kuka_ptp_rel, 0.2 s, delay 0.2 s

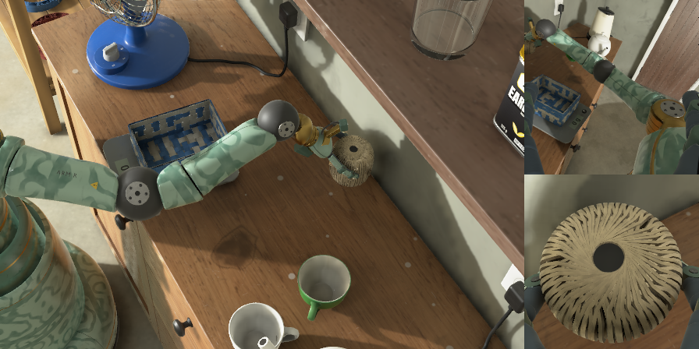R joints 83 43 -48 53 -142 62 -60, 635 -412 903, 69 -33 -65, -43 -90 0, 65, tips 0 -38 97, 0 37 97. L joints 95 42 -11 131 -67 69 -47, 235 53 1193, 18 -97 -15, -94 -21 26, 83, tips 0 50 96, 0 -49 97. Torso joints 237. Camera 69 -1028 2046, 30 48 -83, 87 -50 2

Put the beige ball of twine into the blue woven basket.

R: PTP_REL {A1 -0.85, A2 4.77, A3 1.22, A4 12.94, A5 3.87, A6 7.19, A7 1.64}
R: GRIP(50.0)
